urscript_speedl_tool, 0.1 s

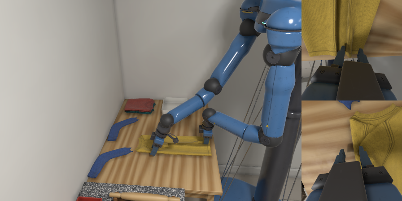R -24 901 1050, -35 93 8, 13 -4 99, 44. L 290 903 1134, 4 96 29, 12 -29 95, 40. Base. Camera 937, -2 48 88, 100 5 0

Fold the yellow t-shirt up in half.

speedl(in_tool([0.008, 0.000, -0.016, 0.00, 0.00, 0.00]), a=5) # right
rq_move(135) # right
speedl(in_tool([0.000, 0.000, 0.000, 0.00, 0.00, 0.00]), a=5) # left
rq_move(147) # left
set_base([0.000, 0.000, 0.00])
